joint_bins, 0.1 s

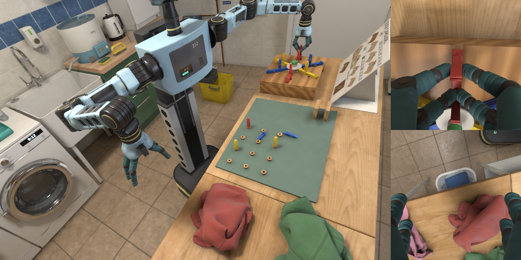R joints -53 85 71 114 -86 107 110, 361 -440 258, 0 0 -100, 0 100 0, 112, tips 19 -66 131, 19 66 131, -19 66 131, -19 -66 131. L joints 82 102 -90 73 -85 85 -13, 289 676 142, -2 -3 -100, 96 28 -3, 7, tips 19 12 129, 19 -11 130, -19 -5 130, -19 6 131. Torso joints 727. Base. Camera 840 -543 776, -62 40 -68, 68 71 -19

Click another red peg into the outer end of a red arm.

128 128 128 128 128 128 128 255 128 128 128 128 128 128 128 128 128 128 128 128 128 128 128 128 128 128 128 28 128 130 128 128 126 128 128 126 128 128 130 128 128 128 128 128
